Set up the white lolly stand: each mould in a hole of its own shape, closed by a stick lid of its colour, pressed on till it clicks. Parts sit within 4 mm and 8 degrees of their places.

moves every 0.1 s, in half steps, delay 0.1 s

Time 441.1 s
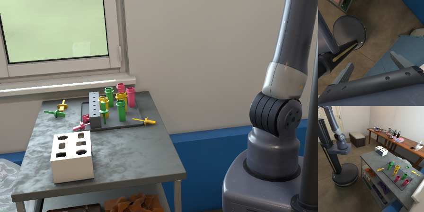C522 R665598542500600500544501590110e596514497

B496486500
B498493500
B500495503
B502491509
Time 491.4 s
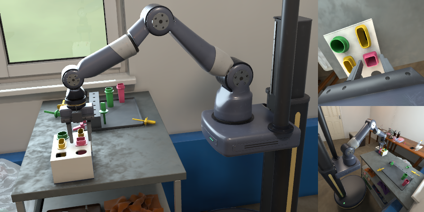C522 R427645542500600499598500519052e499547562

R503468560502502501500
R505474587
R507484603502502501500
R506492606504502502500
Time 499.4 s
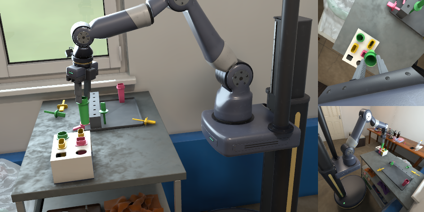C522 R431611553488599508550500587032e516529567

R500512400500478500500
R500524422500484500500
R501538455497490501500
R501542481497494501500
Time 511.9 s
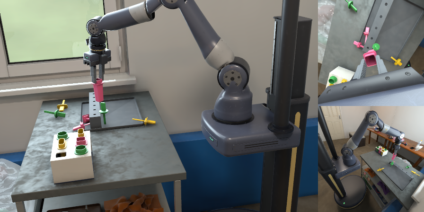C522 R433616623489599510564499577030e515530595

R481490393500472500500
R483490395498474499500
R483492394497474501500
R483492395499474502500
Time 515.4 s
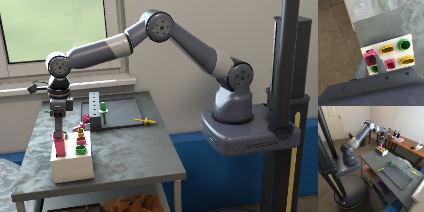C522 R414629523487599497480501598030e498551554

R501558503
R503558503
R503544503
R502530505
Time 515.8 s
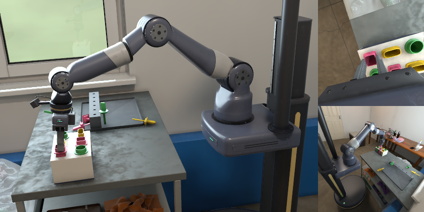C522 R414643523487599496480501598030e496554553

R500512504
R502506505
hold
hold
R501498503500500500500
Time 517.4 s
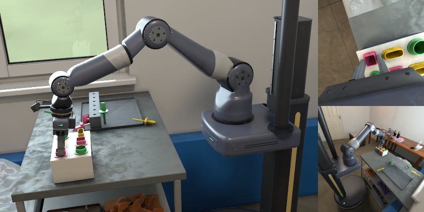C522 R414645523487599496480501598040e495556553

R504494502
R505476509
R508458523500502500500
R512452548501508498500
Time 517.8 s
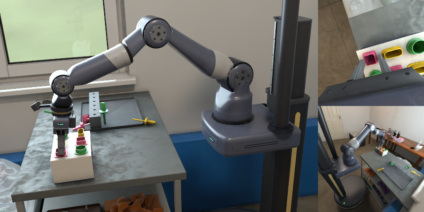C522 R414643523487599496480501598042e496554553

R516460571500512496500
R518474592500514496500
R519486601500516496500
R519492605500518496500
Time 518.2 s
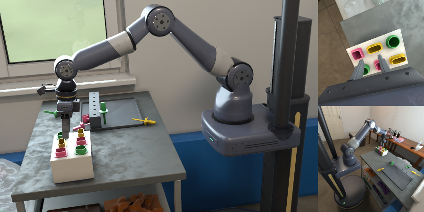C522 R417635538489599497488501599042e499546561

R521494606502518496500
R521494606502516496500
R520492603500516496500
R521494606500518496500
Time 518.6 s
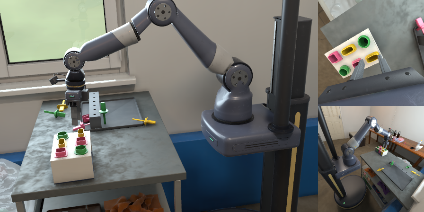C522 R422634561491600499501501600042e502540572

R520494603502518496500
R520494603502516496500
R520494603502516496500
R522494604500516496500
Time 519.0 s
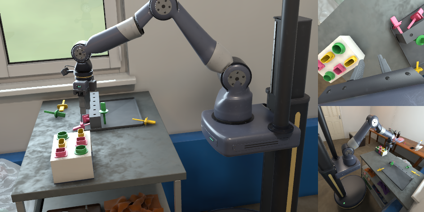C522 R426633584494600499514501599042e505537582

R521494606500518496500
R520494603502518496500
R519494605502518496500
R519496601501516498500
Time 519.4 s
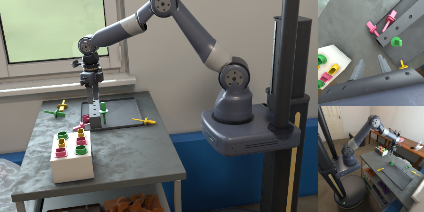C522 R430632607497600500528501596042e506536593

R519502596501516498500
R517512580500512496500
R513522557502508496500
R506524526
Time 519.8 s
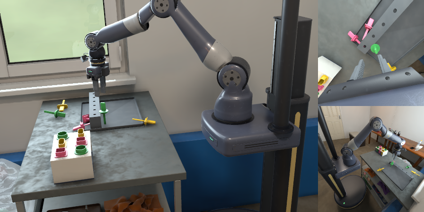C522 R434633628500600500538500592042e506539602

R504522506500502500500
R502514501
R502506501
hold
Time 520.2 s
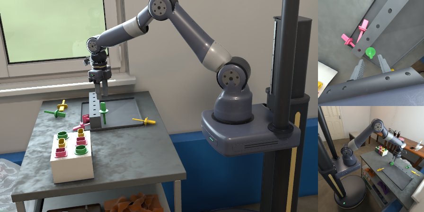C522 R435638631500600500540500592042e505541605

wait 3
R501498498
R502498496
hold
hold
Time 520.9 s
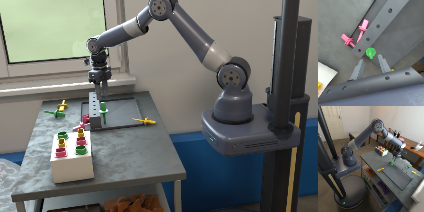C522 R435638631500600500540500592042e505541604

R500502500500500500484
R501518498500496500500
R501536498500492500500
R501548498
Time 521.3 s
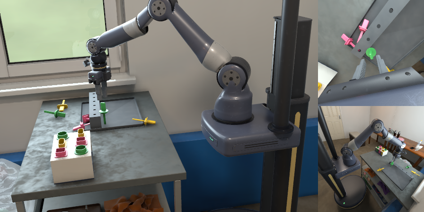C522 R434639631500600500540500592033e504542604

R501552498500498500500
R503542499
R503526499
R502512501
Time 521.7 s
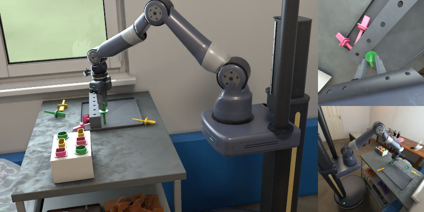C522 R434650630501600500537500593026e500546606

hold
hold
R503498499
R503498499499498502474
hold
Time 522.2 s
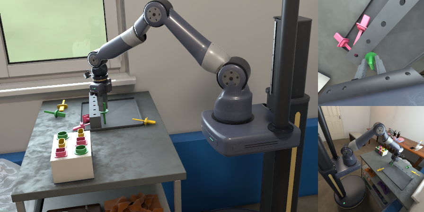C522 R434652630501600500537500593026e500547606

R502498501500500500500
hold
hold
hold
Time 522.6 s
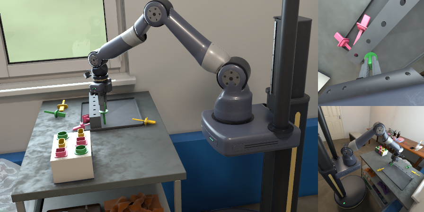C522 R434652630500600500536500593009e500547606

R503494499
R503470499
R500440500
R500412500
R501398498
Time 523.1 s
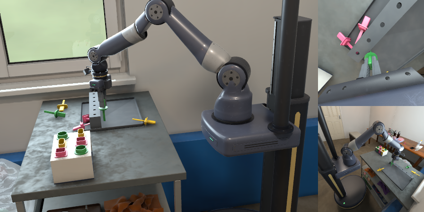C522 R434648630500600500536500593009e502544605

R500402496
R497414486500498500500
R489440463500492500500
R479468440500486500500
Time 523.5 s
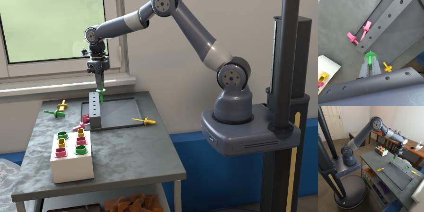C522 R434625629500600500536500593009e508537602

R472488417500482500500
R467496402500480500500
R466500399500478500500
R467500398498478499500
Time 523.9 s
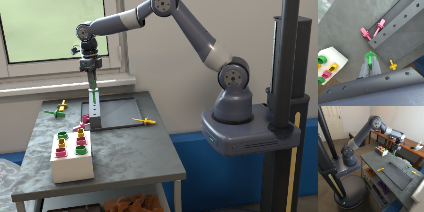C522 R429621615500600500525500597009e506537594

R467498398498478499500
R467498398500478500500
R467500398499478502500
R467500398497478501500
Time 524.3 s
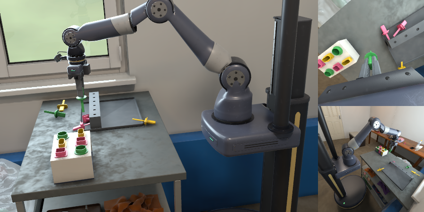C522 R421621592501600500509500600009e501541585

R466498399498478499500
R467498402500478500500
R470500410499480502500
R477502425499484502500
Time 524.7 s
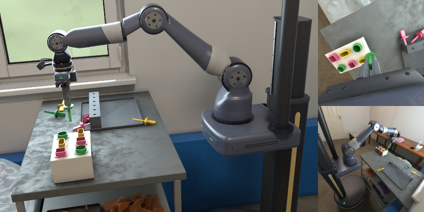C522 R413621570501600500492500600009e494549574

R485508453499488502500
R492512473
R498508490498498499500
R501504498
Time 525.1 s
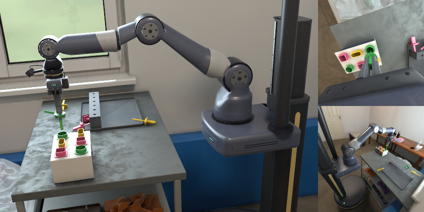C522 R408622556500600500481500598009e491556569

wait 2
R502498501
hold
R502502501
R502516501501500503500
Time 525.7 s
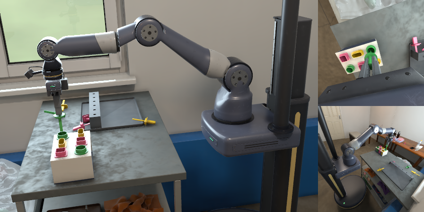C522 R408623555501600499481501598009e490557568

R503534499
R504550500
R504558502
R502550501
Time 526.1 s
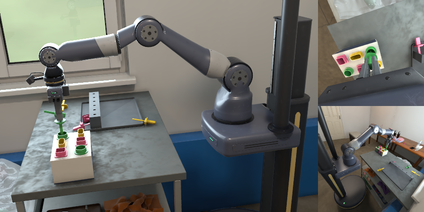C522 R408629555500600500481500598009e490557568

R502536501
R502524501
R502518501
R502516501
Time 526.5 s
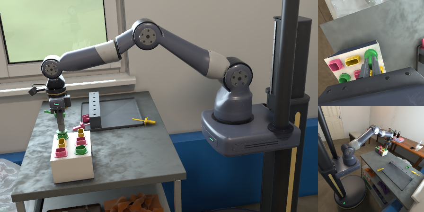C522 R408640555500600500481500598009e488560568

R502518501
R502522501
R502524501
R502512501
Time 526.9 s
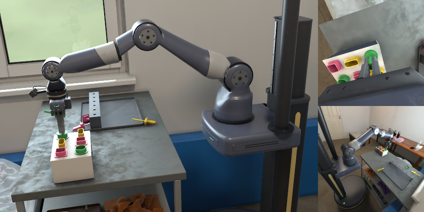C522 R408641555499600500481500598009e488560568

R502502501
R502500501
hold
hold
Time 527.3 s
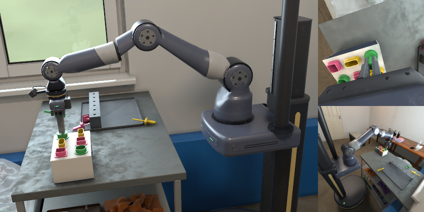C522 R408641555500600500481500598009e488560568

R502500501500500500529
hold
hold
hold
hold
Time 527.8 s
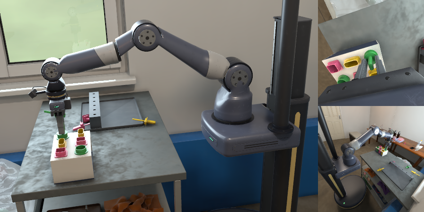C522 R408641555500600500481500598025e488560568

hold
R501482503
R501454503
R501434503
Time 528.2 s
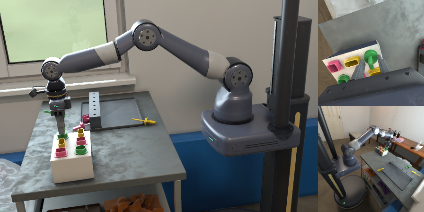C522 R408640555500600500481500598038e488560568

R503426503498500499500
R511444511493504495500
R521476522489508489500
R533512535483512482500
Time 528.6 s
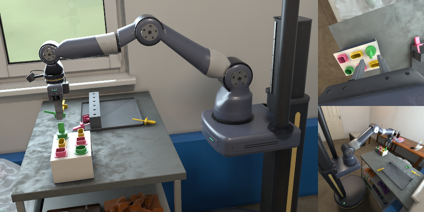C522 R409626556501600498482502598038e491556569

R548540546475518477500
R560554553467524476500
R567556553463530474500
R571552549459534472500
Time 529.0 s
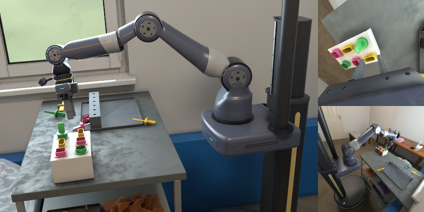C522 R418633565515597479496522598038e491554579

R572546545457538474500
R571536542458542476500
R566524538459544479500
R563518537461546480500
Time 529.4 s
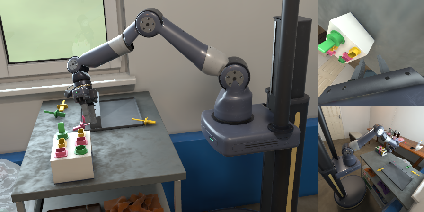C522 R431643574522583449525546585038e492553594

R555510534462548482500
R551506534461550484500
R544500535465552486500
R541498536467552484500
